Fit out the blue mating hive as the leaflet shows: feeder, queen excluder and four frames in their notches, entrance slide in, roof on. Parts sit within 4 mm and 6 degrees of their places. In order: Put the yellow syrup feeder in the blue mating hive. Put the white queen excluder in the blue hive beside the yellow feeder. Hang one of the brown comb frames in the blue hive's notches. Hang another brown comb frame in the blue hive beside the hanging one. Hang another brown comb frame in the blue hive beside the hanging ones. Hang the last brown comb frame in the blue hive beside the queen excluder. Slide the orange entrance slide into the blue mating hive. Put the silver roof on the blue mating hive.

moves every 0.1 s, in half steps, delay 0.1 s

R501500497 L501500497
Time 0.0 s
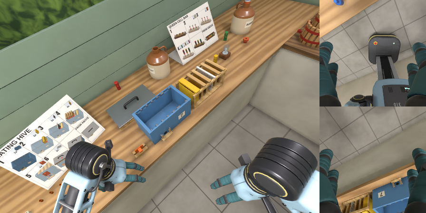C554 R535624265500600500402500482112t519434631i519566631m481566631r481434631e578607214 L448636276500600500598500518112t519566631i519434631m481434631r481566631e428618211

R501496497 L501496497
R501490497e499490503 L501490497e501492502
R501478497e498480501 L501478497e501480502
R499466498e498466501 L501466497e499466503
R501454497e499454503 L501454497e501456502
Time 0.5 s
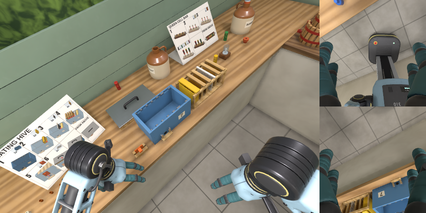C554 R535623265500600500402500482112t519434631i519566631m481566631r481434631e578606214 L448635276500600500598500518112t519566631i519434631m481434631r481566631e428617211

R501442497e498448504 L501442497e505448504
R501432497e489442502 L499432498e512442504
R501430497e487440499 L499430498e514440503
R501434497e490440499 L501434497e509442503
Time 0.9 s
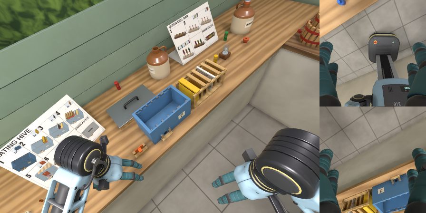C554 R535615265500600500402500482112t519434631i519566631m481566631r481434631e577599214 L448627276500600500598500518112t519566631i519434631m481434631r481566631e429610212

R501438497e496440501 L501438497e504442502
R501440497e497442502 L501440497e501442502
R499440498e496440501 L501440497e501442502
R499442498e501442504 L501442497e499444503
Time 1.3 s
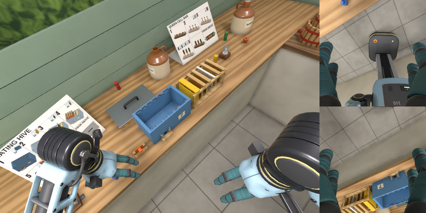C554 R535605265500600500402500482112t519434631i519566631m481566631r481434631e576589213 L448617276500600500598500518112t519566631i519434631m481434631r481566631e430600212

R501440497e499442503 L501440497e501442502
R501440497e498440501 L501440497e503442501
R501440497e499442503 L501440497e499442503
R501440497e499442503 L501440497e501442502
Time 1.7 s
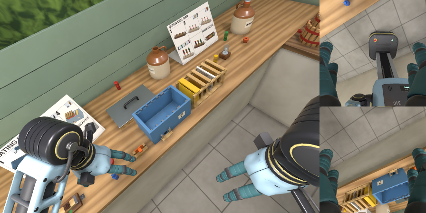C554 R535596265500600500402500482112t519434631i519566631m481566631r481434631e576580213 L448608276500600500598500518112t519566631i519434631m481434631r481566631e430591212

R501440497e498440501 L501438497e501442502
R501438497e498440501 L501438497e501440502
R501438497e499440503 L501438497e499440503
R501436497e497438502 L499438496e501440502
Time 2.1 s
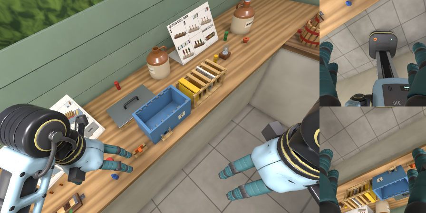C554 R535587265500600500402500482112t519434631i519566631m481566631r481434631e576571213 L448599276500600500598500518112t519566631i519434631m481434631r481566631e430582212

R501440497e501442504 L499440496e499442503
R501440497e499442503 L499440498e501442502
R499440496e499442503 L501440497e502442503
R501440497e499442503 L501440497e502442503
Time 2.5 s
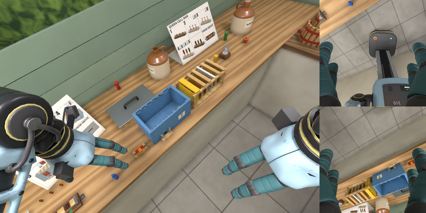C554 R535577265500600500402500482112t519434631i519566631m481566631r481434631e576561213 L448589276500600500598500518112t519566631i519434631m481434631r481566631e430572212

R501442497e502442506 L501442497e498444504
R501446497e504444507 L501444497e495444503
R501452497e508444505 L501452497e490444499
R501462497e507452503 L501462497e490454499
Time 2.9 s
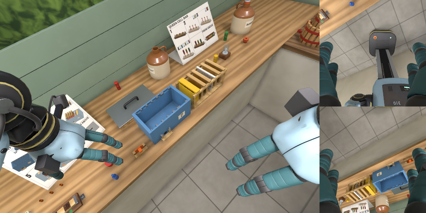C554 R536568265500600500402500482112t519434631i519566631m481566631r481434631e577552214 L448580276500600500598500518112t519566631i519434631m481434631r481566631e429563212

R499474496e504468502 L499474496e493468500
L499486496
hold
hold
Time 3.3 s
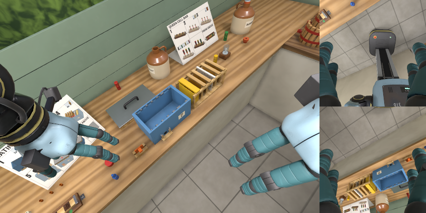C554 R535564265500600500402500482112t519434631i519566631m481566631r481434631e578546214 L448576276500600500598500518112t519566631i519434631m481434631r481566631e428557211

hold
hold
R501498497 B502496505
B507489514
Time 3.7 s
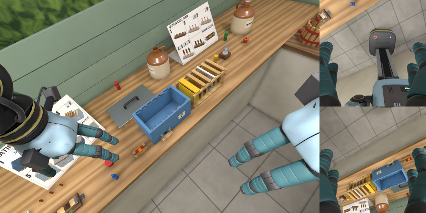C554 R535563265500600500402500482112t519434631i519566631m481566631r481434631e578546214 L448575276500600500598500518112t519566631i519434631m481434631r481566631e428557211

B513479525
B518471535
B524463544
B529457553
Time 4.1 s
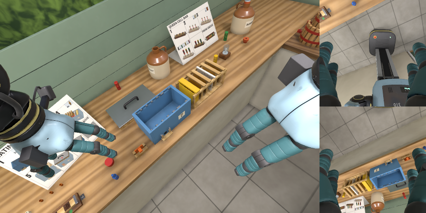C554 R535563274500600500403500474112t519434631i519566631m481566631r481434631e581546225 L447575278500600500597500526112t519566631i519434631m481434631r481566631e432557212

L503498501 B532451560
B535447566
B538444570
B540442572
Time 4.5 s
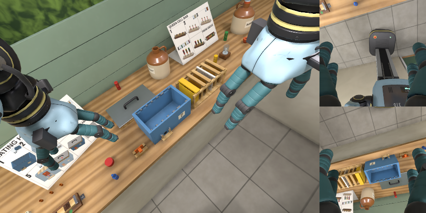C554 R533563295500600500410500457112t519434631i519566631m481566631r481434631e587546253 L445575283500600500590500543112t519566631i519434631m481434631r481566631e442557216

B539442572
B538443571
B537446568
B535449563
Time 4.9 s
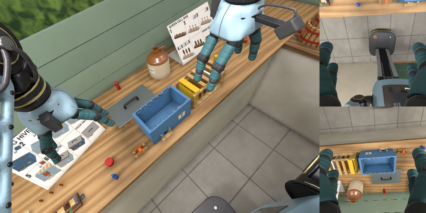C554 R526563320500600500420500439112t519434631i519566631m481566631r481434631e587546289 L443575290500600500580500561112t519566631i519434631m481434631r481566631e453557222

B531454556
B526460549
B521467540
B515475530
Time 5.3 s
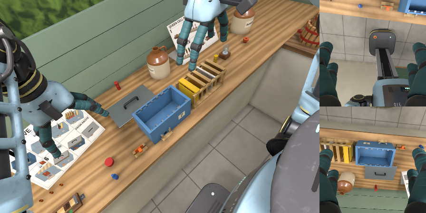C554 R516563337500600500431500427112t519434631i519566631m481566631r481434631e582546317 L439575294500600500569500573112t519566631i519434631m481434631r481566631e461557228

B510484520
hold
hold
hold
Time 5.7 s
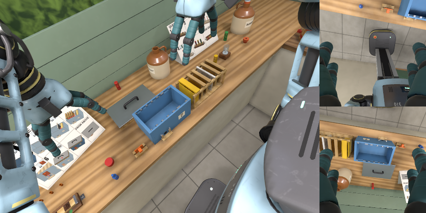C554 R513563341500600500435500424112t519434631i519566631m481566631r481434631e578546328 L438575294500600500565500576112t519566631i519434631m481434631r481566631e463557231

hold
hold
hold
R504512509t500511500i500490500m500490500r500510500e503506515
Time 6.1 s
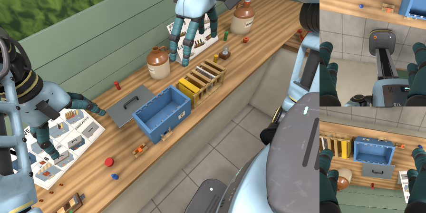C554 R513563340500600500435500424112t519434631i519566631m481566631r481434631e578546328 L438575293500600500565500576112t519566631i519434631m481434631r481566631e463557231

R504526517500502500500t500512500i500488500m500488500r500512500e509514532
R506552532t500511500i500489500m500489500r500511500e518528560
R507576551500504500500t500510499i500490499m500490499r500510499e523544583
R507600569500506500500t500511500i500489500m500489500r500511500e527560600
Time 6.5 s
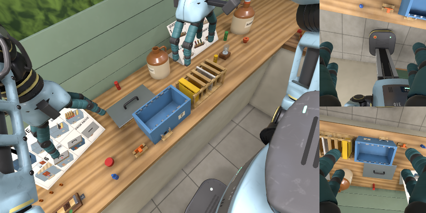C554 R513568343500600500434500425092t519446631i519555632m481555632r481446632e580548331 L438575293500600500565500576112t519566631i519434631m481434631r481566631e463557231

R509614580t500511500i500489500m500489500r500511500e525574605
R508620583501506502500t500512500i500488500m500488500r500512500e523584602
R508620583501506502500t500512500i500489500m500489500r500511500
R507620581501508502500t500511500i500489500m500489500r500511500
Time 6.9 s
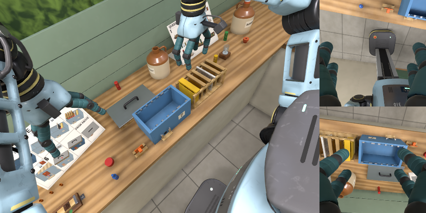C554 R514586356500600500432500427066t519460631i519542631m481542631r481458631e584558347 L438575294500600500565500576112t519566631i519434631m481434631r481566631e463557231

R507622581t500505500i500489500m500489500r500511500
R507624581500506500500t500505500i500495500m500495500r500505500
R508624583500506500500t500504500i500495500m500495500r500505500e517552537
R508624583500508500500t500504499i500495499m500495499r500505499
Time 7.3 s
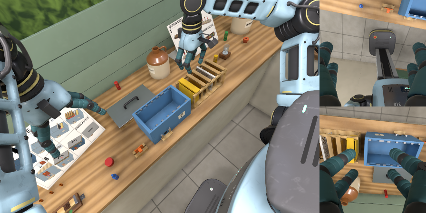C554 R515605369500600499429500429048t519469631i519532631m481532631r481468631e588569357 L438575294500600500565500576112t519566631i519434631m481434631r481566631e463557231

R508624583t500509498i500485497m500485497r500515497e508558535
R508624583503506501500t500503499i500495499m500495499r500505499e504564536
R508624583503506501500t500499500i500501500m500501500r500499500e500570536
R510624584503508501500t500496501e495568532
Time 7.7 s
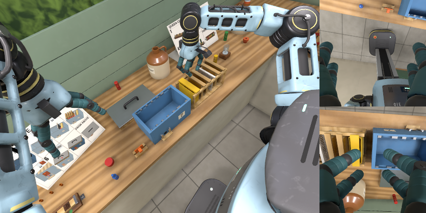C554 R516624383500600499427499432032t519475630i519523630m481523630r481477630e590578362 L438575294500600500565500576112t519566631i519434631m481434631r481566631e463557231

R508622586e490566528
R507624584501508502500e485562524
R507622581e480554520
R507612569503506501500
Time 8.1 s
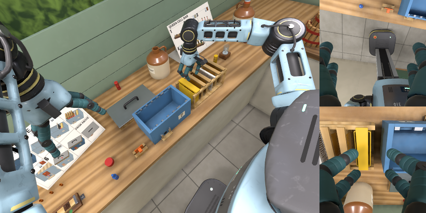C554 R517644396500600499425499434040t519472631i519528631m481528631r481472631e589588367 L438575294500600500565500576112t519566631i519434631m481434631r481566631e463557231

R505600556503506501500
R503584538503504501500
R503572522
R500558512
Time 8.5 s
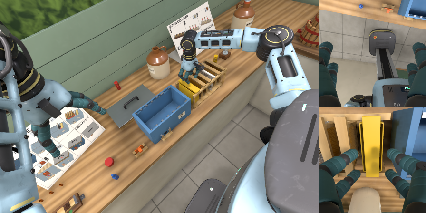C554 R518660405500600499423499436041t519472631i519528631m481528631r481472631e586595369 L438575294500600500565500576112t519566631i519434631m481434631r481566631e463557231

R501548504e492526505
R500530500
hold
hold
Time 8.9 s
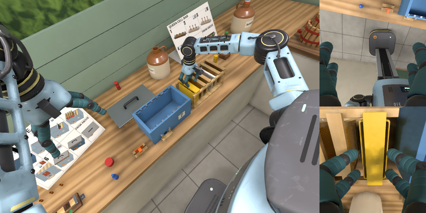C554 R518667406500600499423500437041t519472631i519528631m481528631r481472631e585598370 L438575294500600500565500576112t519566631i519434631m481434631r481566631e463557231

R501500497
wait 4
R501496494
hold
hold
hold
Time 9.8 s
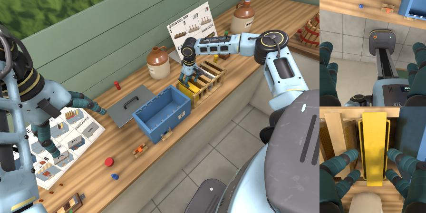C554 R518667406500600500423500437041t519472631i519528631m481528631r481472631e585599370 L438575294500600500565500576112t519566631i519434631m481434631r481566631e463557231

hold
R497504495
R496512493
R496518493502498499500
R497524495
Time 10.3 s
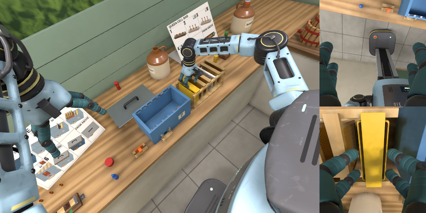C554 R518668406500600500423500437041t519472631i519528631m481528631r481472631e585599370 L438575294500600500565500576112t519566631i519434631m481434631r481566631e463557231

R499524496
R501522497500500500500
R501514497
hold
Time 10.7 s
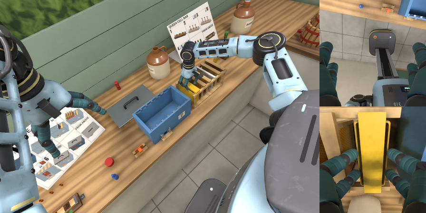C554 R517672406500600500423500436041t519472631i519528631m481528631r481472631e584600370 L438575294500600500565500576112t519566631i519434631m481434631r481566631e463557231

hold
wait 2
Rt500505500i500496500m500496500r500504500
hold
Ri500496500m500496500r500504500
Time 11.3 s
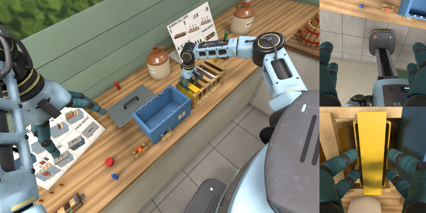C554 R517673406500600500423500436040t519472631i519528631m481528631r481472631e584601370 L438575294500600500565500576112t519566631i519434631m481434631r481566631e463557231

Rt500505500i500496500m500496500r500504500
Rt500505500i500496500m500496500r500504500
Rt500499500i500501500m500501500r500504500
Rt500504499i500494499m500494499r500505499
Rt500511496i500482495m500483495r500516495
Rt500518493i500472489m500472489r500525490
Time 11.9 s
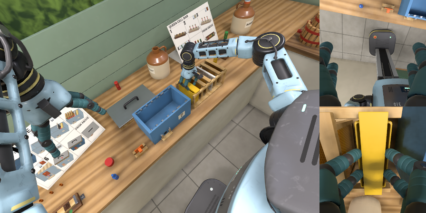C554 R517673406500600500423500436031t519477631i519524631m481524631r481477631e584601370 L438575294500600500565500576112t519566631i519434631m481434631r481566631e463557231

Rt500519492i500470487m500471487r500528487
R501490497r500528488
R501476497t500518493i500471488m500471488
R501448497
R501414497
